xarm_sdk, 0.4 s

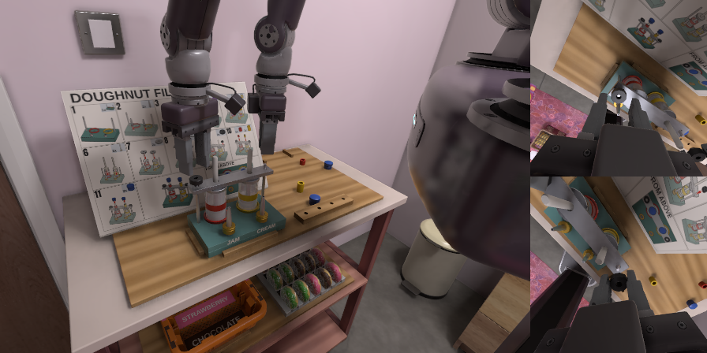R 429 -130 198, 0 0 -100, 64 -77 1, 26. L 500 24 190, 0 0 -100, 0 -100 0, 35. Base. Camera 148 371 438, 42 -76 -49, -85 -52 7
right.set_servo_cartesian([428.7, -129.7, 197.6, 179.7, -0.1, 39.7])
right.set_gripper_position(239)
left.set_servo_cartesian([500.2, 24.1, 189.7, -179.8, 0.0, -0.2])
left.set_gripper_position(317)
base.move(0.0, 0.0, 0.0)

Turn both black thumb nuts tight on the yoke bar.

right.set_servo_cartesian([428.0, -129.1, 173.3, 179.7, -0.1, 39.7])
right.set_gripper_position(2)
left.set_servo_cartesian([500.1, 23.3, 161.8, -179.8, 0.0, -0.7])
base.move(-0.1, 0.1, 0.0)
